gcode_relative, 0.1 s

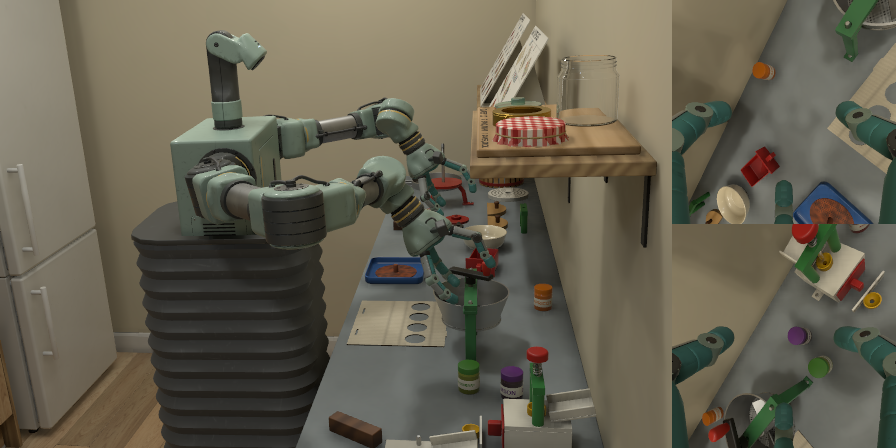R 519 -285 257, 61 -9 -79, -79 0 -62, 95, tips 0 -55 146, 48 28 147, -48 27 147. L 503 156 283, 52 -4 -85, -48 -84 -25, 99, tips 0 57 147, 50 -29 147, -50 -29 147. Base. Camera 474 -1636 800, -13 94 -30, 99 12 -6

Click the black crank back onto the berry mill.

T1 G91 G1 X-0.1 Y0.4 Z0.1 A0.0 B0.0 C0.0 S94.8
T2 G91 G1 X1.2 Y7.1 Z1.5 A-0.2 B-1.0 C0.1 S99.6
